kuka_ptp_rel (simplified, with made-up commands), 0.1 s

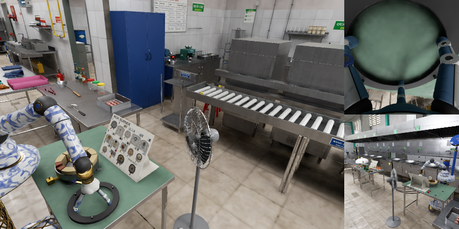R joints 59 56 -26 94 44 38 -93, 190 -494 10, 9 -4 -100, 95 -30 9, 142, tips 0 -95 134, 75 42 145, -74 41 146. Torso joints 593. Base. Camera -287 -1165 880, 81 40 -44, 46 -89 3

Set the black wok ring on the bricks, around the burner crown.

PTP_REL {A1 -0.10, A2 -0.31, A3 -0.18, A4 0.05, A5 -0.16, A6 0.27, A7 0.14}
SET_thumb({thumb_x 0.0, thumb_y -1.0, thumb_z -0.8})
